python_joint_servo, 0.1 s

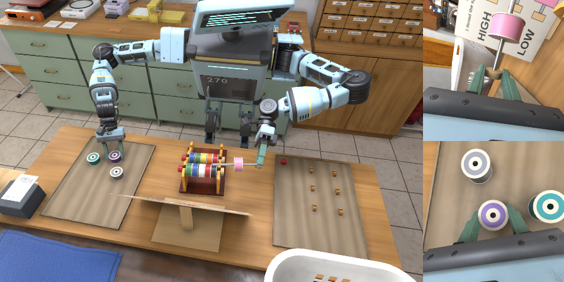R joints 52 84 -39 111 -106 48 8, 492 -447 30, 48 16 -86, 33 -94 1, 50. L joints 132 45 -112 129 -161 72 18, 580 164 205, 92 -8 -39, -40 -10 -91, 30. Torso joints 389. Base. Camera 1198 96 955, -68 -11 -73, -16 99 0
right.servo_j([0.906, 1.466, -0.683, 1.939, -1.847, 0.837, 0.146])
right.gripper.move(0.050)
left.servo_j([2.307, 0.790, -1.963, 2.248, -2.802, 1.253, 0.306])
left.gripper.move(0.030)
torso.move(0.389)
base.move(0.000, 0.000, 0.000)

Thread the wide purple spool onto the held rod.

right.servo_j([0.918, 1.479, -0.671, 1.954, -1.832, 0.856, 0.151])
right.gripper.move(0.040)
left.servo_j([2.306, 0.792, -1.962, 2.250, -2.804, 1.253, 0.308])
left.gripper.move(0.000)
